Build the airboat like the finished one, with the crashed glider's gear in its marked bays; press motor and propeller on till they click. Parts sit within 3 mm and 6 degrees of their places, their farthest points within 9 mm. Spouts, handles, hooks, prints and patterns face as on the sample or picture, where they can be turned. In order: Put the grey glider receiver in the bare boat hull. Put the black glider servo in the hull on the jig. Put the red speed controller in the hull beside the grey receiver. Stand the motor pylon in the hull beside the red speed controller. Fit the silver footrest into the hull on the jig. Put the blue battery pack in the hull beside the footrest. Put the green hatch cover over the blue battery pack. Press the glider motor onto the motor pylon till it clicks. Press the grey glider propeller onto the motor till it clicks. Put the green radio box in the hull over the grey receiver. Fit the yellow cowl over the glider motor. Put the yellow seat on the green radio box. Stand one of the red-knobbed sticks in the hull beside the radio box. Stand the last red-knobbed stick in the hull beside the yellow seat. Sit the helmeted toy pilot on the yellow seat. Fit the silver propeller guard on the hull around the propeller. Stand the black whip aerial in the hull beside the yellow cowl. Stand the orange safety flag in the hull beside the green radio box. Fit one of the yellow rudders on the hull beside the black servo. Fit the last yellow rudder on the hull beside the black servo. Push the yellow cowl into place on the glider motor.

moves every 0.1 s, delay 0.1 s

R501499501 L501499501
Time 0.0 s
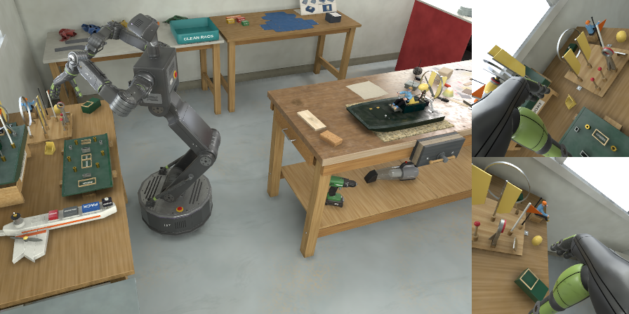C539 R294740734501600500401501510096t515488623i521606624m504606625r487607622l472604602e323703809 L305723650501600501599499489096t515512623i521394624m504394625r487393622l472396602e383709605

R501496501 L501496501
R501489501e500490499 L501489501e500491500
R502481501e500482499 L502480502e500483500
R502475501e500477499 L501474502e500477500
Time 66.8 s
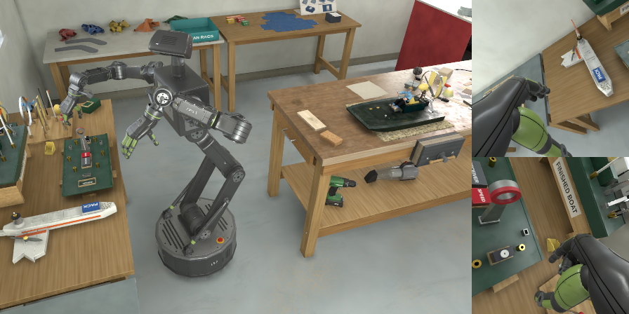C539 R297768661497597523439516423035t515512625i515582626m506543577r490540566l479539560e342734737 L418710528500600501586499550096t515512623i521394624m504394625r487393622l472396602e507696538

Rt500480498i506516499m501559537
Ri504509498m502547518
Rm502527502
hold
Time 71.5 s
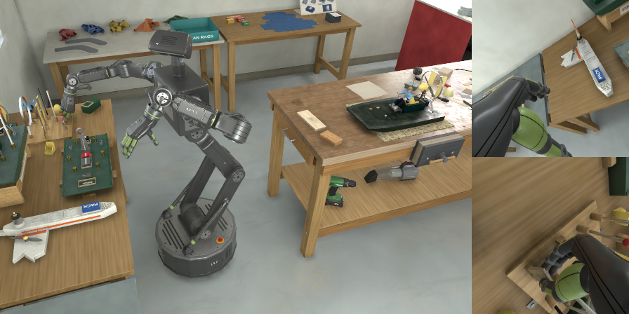C539 R257795719436572526527553420009t515534624i523559626m506559625r490540566l478539559e349735745 L418710528500600501586499550096t515512623i521394624m504394625r487393622l472396602e507696538

R501498501t500499500i500494500m500495500
Rt500498500m500495500
Rt501512496i499495497m499496497r500500499
Rt502524491i498492496m499493495r500500497l501500498
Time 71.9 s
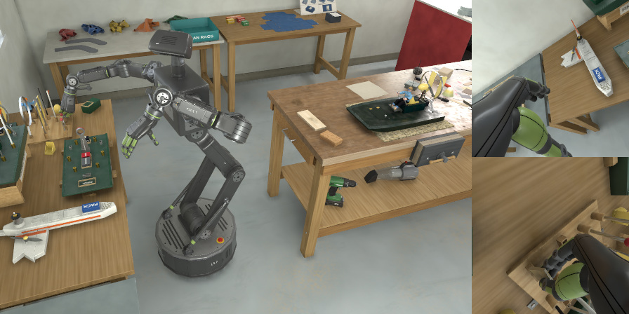C539 R257795719436572526527553420003t515534625i524552626m506552625r490540566l478539559e349734745 L418710528500600501586499550096t515512623i521394624m504394625r487393622l472396602e507696538

Rt503531486i497489494m499490493
Rt503528488i497487494r500500497l501501497
R501497500r500500497
R501491500i496487494r500500497l500500498
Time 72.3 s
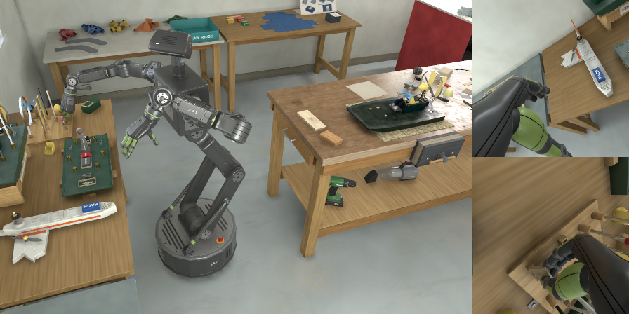C539 R257795719436572526527553420000t515538624i524553625m506552624r490540563l479539557e349734745 L418709528500600501586499550096t515512623i521394624m504394625r487393622l472396602e507696538

R501481499r500500497l500500498
R501469495
R502463489t503526488r500501497l500501498
R503458476
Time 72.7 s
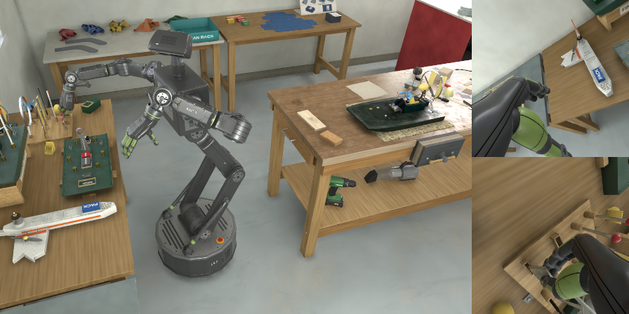C539 R257788718436572526527553420000t515539624i523553625m507553624r490540559l479540554e349732746 L418709528500600501586499550096t515512623i521394624m504394625r487393622l472396602e507696538

R504457462499500500500i497486494l500501498
R507463450r499501499l500501498
R510470444
R513477441
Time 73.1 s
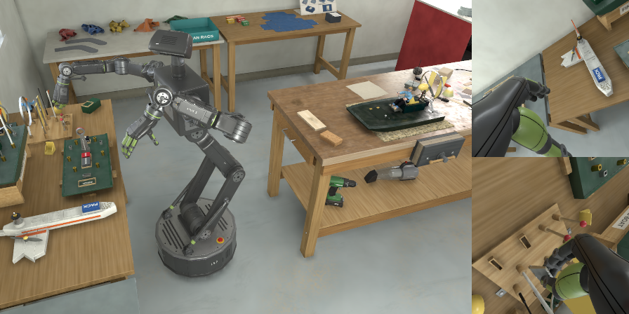C539 R258771703436573525527552419000t515539624i523553625m507553624r490541557l478541552e345730743 L418709528500600501586499550096t515512623i521394624m504394625r487393622l472396602e507696538

R516482441499501500500r500501499
R520488441e486500477
R523491441499500500500
R525495442
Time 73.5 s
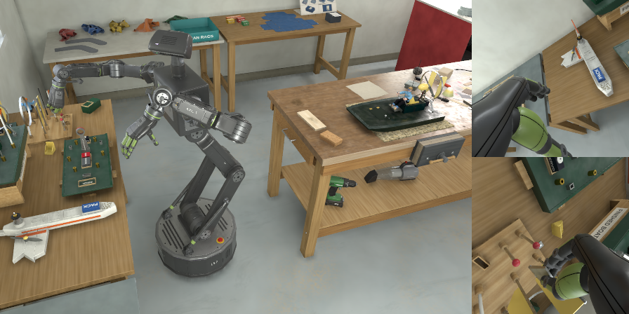C539 R265764678437573525527552419000t515539624i523553625m507553624r490542556l478542551e339730733 L418710528500600501586499550096t515512623i521394624m504394625r487393622l472396602e507696538

R527498442
R529501443499500499500
R530503444
R532504445
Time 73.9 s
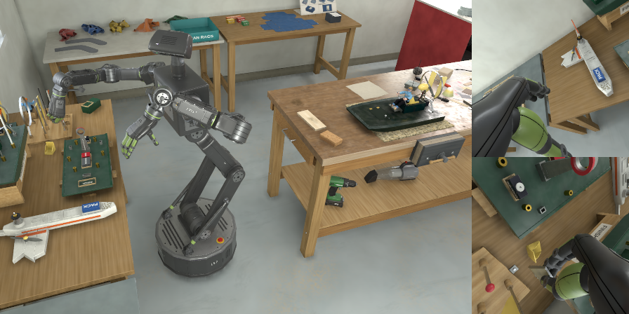C539 R276763653437574525527551418000t515539624i523553625m507553624r490542556l478542551e334733721 L418710528500600501586499550096t515512623i521394624m504394625r487393622l472396602e507696538

R534505446499499500500
R536507447
R537508449499500500500
R538509450499500500500e499505460
